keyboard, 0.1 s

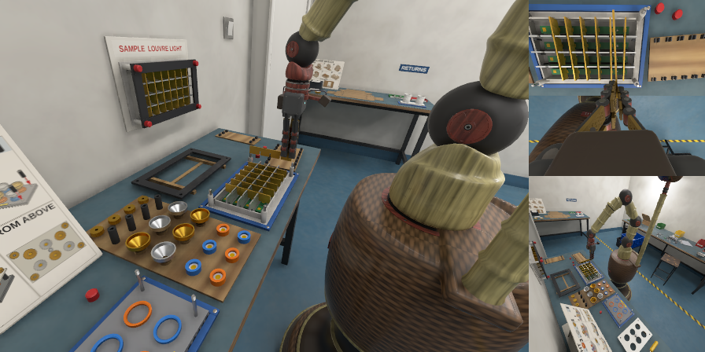R 96 293 665, 1 100 1, 31 -1 95, 2. Base. Camera 412, 4 50 86, 100 -7 0

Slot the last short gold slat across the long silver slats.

> a10 r1 s21 e1 x2
